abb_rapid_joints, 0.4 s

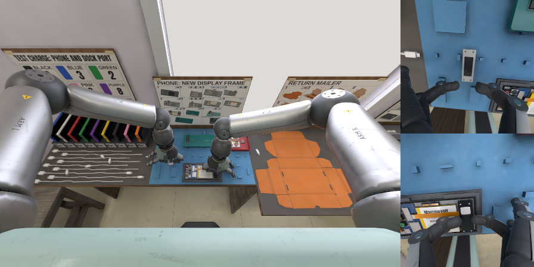R joints 79 21 -114 103 -64 -16 -99, 417 -76 15, 0 0 -100, -1 -100 0, 16, tips 0 -19 128, 23 86 141, 0 15 130, -23 85 141. L joints 89 24 -125 102 -58 -8 -105, 461 149 26, 0 5 -100, 0 -100 -5, 26, tips 0 23 129, 23 -102 129, 0 -21 131, -23 -103 129. Torso joints 810. Base. Head 0 54. Camera 129 0 725, 59 0 -81, 0 -100 0
T_ROB_R: MoveAbsJ [79.4,20.6,-114.2,102.8,-64.5,-15.7,-98.9], vmax, fine, tool0;
T_ROB_R: g_MoveTo 15.9;
T_ROB_R: Set_thumb [0.0,-18.7,128.1];
T_ROB_R: Set_index [23.0,85.9,141.1];
T_ROB_R: Set_middle [0.0,14.9,129.7];
T_ROB_R: Set_ring [-23.0,84.6,141.2];
T_ROB_L: MoveAbsJ [89.3,24.4,-125.3,101.5,-57.8,-8.4,-104.8], vmax, fine, tool0;
T_ROB_L: g_MoveTo 26.2;
T_ROB_L: Set_thumb [0.0,22.8,129.4];
T_ROB_L: Set_index [23.0,-102.2,129.3];
T_ROB_L: Set_middle [0.0,-21.1,130.8];
T_ROB_L: Set_ring [-23.0,-103.2,128.7];
Set_torso [810.1];
Set_base [0.0,0.0,0.0];
Set_head [0.0,53.9];

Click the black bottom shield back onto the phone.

T_ROB_R: MoveAbsJ [78.6,20.4,-114.6,101.6,-63.7,-15.9,-99.8], vmax, fine, tool0;
T_ROB_R: g_MoveTo 1.1;
T_ROB_R: Set_thumb [0.0,-16.6,127.9];
T_ROB_R: Set_index [23.0,85.5,141.3];
T_ROB_R: Set_middle [0.0,10.8,128.6];
T_ROB_R: Set_ring [-23.0,84.7,141.1];
T_ROB_L: MoveAbsJ [89.3,24.4,-125.2,101.3,-57.7,-8.2,-105.0], vmax, fine, tool0;
T_ROB_L: Set_thumb [0.0,22.7,129.5];
T_ROB_L: Set_index [23.0,-102.0,129.2];
T_ROB_L: Set_middle [0.0,-21.3,131.1];
T_ROB_L: Set_ring [-23.0,-103.3,128.8];
Set_base [0.0,-0.1,0.0];
Set_head [0.1,53.9];
